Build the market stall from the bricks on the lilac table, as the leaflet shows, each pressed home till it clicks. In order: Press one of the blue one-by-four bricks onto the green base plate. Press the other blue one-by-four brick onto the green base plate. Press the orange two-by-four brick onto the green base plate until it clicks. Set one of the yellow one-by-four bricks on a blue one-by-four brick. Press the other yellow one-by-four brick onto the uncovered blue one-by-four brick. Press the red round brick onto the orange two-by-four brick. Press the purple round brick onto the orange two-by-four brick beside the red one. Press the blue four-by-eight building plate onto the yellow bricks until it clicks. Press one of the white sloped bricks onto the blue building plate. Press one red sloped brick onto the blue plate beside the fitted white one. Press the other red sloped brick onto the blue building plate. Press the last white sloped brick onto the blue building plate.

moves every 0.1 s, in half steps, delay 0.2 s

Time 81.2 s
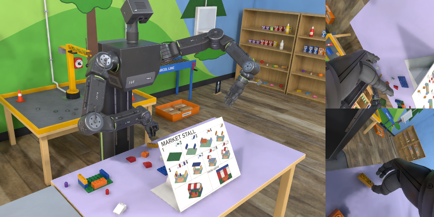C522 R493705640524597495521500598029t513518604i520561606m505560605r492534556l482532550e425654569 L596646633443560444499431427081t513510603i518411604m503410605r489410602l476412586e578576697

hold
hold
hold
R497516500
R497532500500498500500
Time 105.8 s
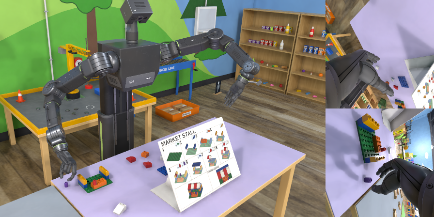C522 R399710545481588457592501462030t512518605i520560605m505561605r492534555l482532550e364640635 L596646632443560444499431427081t513510603i518411604m503410605r489410602l476412586e579576697

R498540501
R498528501
hold
hold
hold
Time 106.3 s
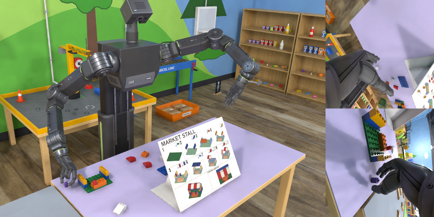C522 R399717545482588457592500462030t512518605i520560605m505561605r492534555l482532550e368645635 L596646632443560444499431427081t513510603i518411604m503410605r489410602l476412586e579576697

hold
Rt500507500i500495500m500494500
Ri500490500m500490500
Ri500495500m500495500
Rt500505500i500495500m500495500
Rt500504499i500499500m500498499
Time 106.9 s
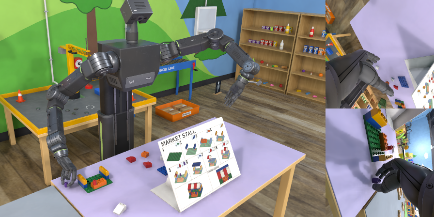C522 R399717545482588457592500462018t512524605i520554605m505554605r492534555l482532550e368645635 L596646632443560444499431427081t513510603i518411604m503410605r489410602l476412586e579576697

Rt501509497i500497499m500496498r500500499l500501499
Rt500502499i500499500m500499500r499500500l500500501
Rt500506498i500497499m500497499r500500499l500501500
Rt501511497i499494498m500494498r500500497l500500498
Rt501514496i499493498m500493497
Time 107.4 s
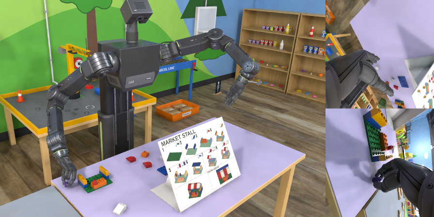C522 R399717545482588457592500462011t513528604i520552605m505552605r491534555l482533550e368645635 L596646632443560444499431427081t513510603i518411604m503410605r489410602l476412586e579576697

Ri499493498l501500498
Rr500500498l501501498
Rr500500498
Rt501512496r500500498l500500498
Rt501510496i499494498m500495498r500500498l500500498
Rt501509497r500500498
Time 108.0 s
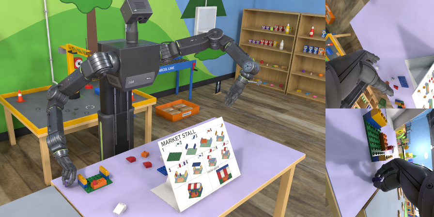C522 R399717545482588457592500462009t513530604i520551605m505551605r492534551l483534546e368645635 L596646632443560444499431427081t513510603i518411604m503410605r489410602l476412586e579576697

Ri499495498l501499502
Rl501499502
hold
Rl501499501
hold
Rl501499501
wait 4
R498472501
R500444500
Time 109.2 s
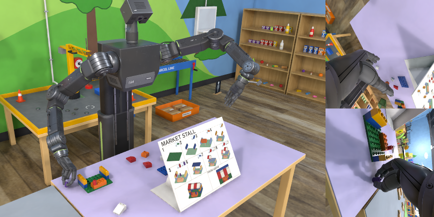C522 R399717545482588457592500462009t513529604i520551605m505551605r492534549l483532547e368645635 L596646632443560444499431427081t513510603i518411604m503410605r489410602l476412586e579576697

R506418501e490480520
R517408503502498499500e503496528
R549416506502498496500e516514523
R584432511504498495500e528530512
R615454513504496492500e538546497
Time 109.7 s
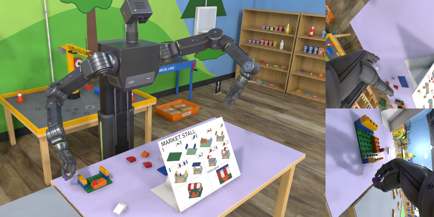C522 R401705545482589457593500462009t513529604i520551605m505551605r492534549l483532547e367643639 L596646632443560444499431427081t513510603i518411604m503410605r489410602l476412586e579576697

R631474514506496491500
R638494514506496491500
R637510515506496491500
R618528513505496494500e555552477
R594544511505496494500
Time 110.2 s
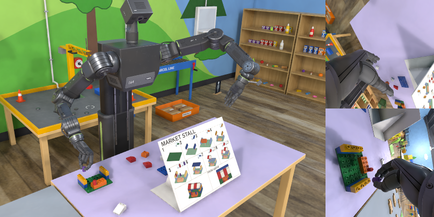C522 R422698547487591460593497464009t513529604i520551605m505551605r492534549l483532547e375652638 L596646632443560444499431427081t513510603i518411604m503410605r489410602l476412586e579576697

R557554508
R528554504
R510538503
hold
hold
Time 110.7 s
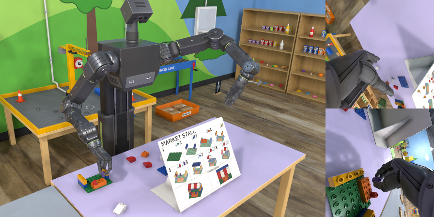C522 R440706549490592462594496465009t513529604i520551605m505551605r492534549l483532547e384660634 L596646632443560444499431427081t513510603i518411604m503410605r489410602l476412586e579576697

hold
R498500501
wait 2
R497502500501500502500
R496502498
R496504498
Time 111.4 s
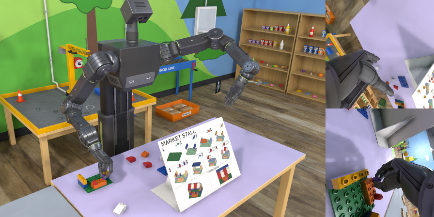C522 R441709549491592462594495466009t513529604i520551605m505551605r492534549l483532547e384661634 L596646632443560444499431427081t513510603i518411604m503410605r489410602l476412586e579576697

R497506500
R498506501
R498506501
R498506501
R498506501
